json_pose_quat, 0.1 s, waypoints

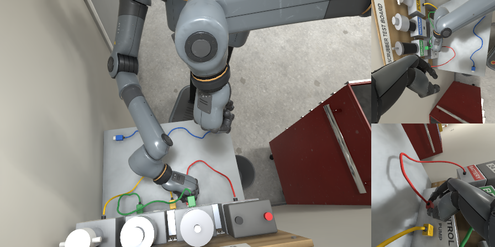R 641 114 61, 51 30 -81, -27 95 18, 5, tips 16 31 123, 25 61 125, 6 45 63, -14 43 57. L 445 137 363, -39 53 -76, -84 13 52, 6, tips 17 -30 124, 25 -63 125, 6 -43 75, -13 -40 67. Base. Camera 656 113 792, -35 -12 -93, -32 95 -1
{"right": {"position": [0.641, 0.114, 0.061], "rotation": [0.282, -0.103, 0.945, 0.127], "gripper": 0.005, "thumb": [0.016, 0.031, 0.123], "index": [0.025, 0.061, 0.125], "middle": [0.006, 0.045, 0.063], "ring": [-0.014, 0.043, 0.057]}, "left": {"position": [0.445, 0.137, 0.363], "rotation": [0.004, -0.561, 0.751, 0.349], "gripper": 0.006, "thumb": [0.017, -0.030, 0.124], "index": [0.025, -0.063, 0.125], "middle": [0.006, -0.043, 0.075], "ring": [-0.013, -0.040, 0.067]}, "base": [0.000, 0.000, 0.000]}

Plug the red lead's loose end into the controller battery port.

{"right": {"position": [0.646, 0.116, 0.060], "rotation": [0.279, -0.103, 0.947, 0.121], "gripper": 0.000, "thumb": [0.021, 0.059, 0.112], "index": [0.023, 0.033, 0.111], "middle": [0.006, 0.045, 0.064], "ring": [-0.014, 0.043, 0.056]}, "left": {"position": [0.447, 0.138, 0.362], "rotation": [0.003, -0.560, 0.751, 0.349], "thumb": [0.017, -0.028, 0.124], "middle": [0.006, -0.044, 0.074]}, "base": [0.000, 0.000, 0.001]}
